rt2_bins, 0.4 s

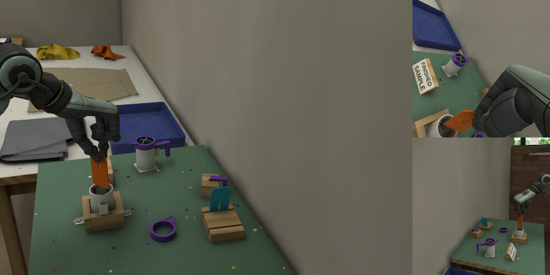R 522 16 184, 13 -11 -99, 96 26 10, 0, tips 19 48 148, 22 63 150, 8 54 76, -14 51 67. Base. Camera 251 -673 597, 57 69 -45, 79 -61 5

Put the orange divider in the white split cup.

0 130 132 122 128 130 135 255 128 128 128 128 128 128 128 128 128 128 128 128 128 128 128
